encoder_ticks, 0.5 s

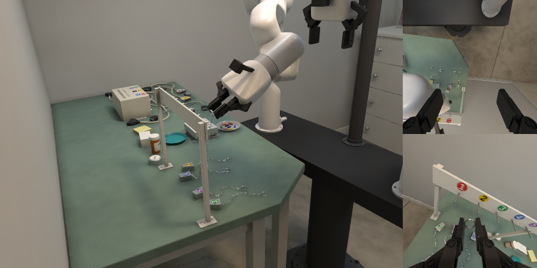R joints 60 10 -14 107 -71 46 71, 575 47 271, 87 -10 -49, 13 -90 42, 19. L joints 56 -25 -19 96 -8 108 -144, 342 192 424, 0 0 -100, 0 100 0, 89. Camera 1025 739 569, -45 -79 -41, -85 52 -7
2730,2164,1894,3261,1237,2570,2859,19,2686,1760,1832,3142,1952,3274,412,89

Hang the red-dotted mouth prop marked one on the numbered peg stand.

2810,2242,1847,3215,1110,2615,3216,15,2686,1760,1832,3142,1952,3274,412,89
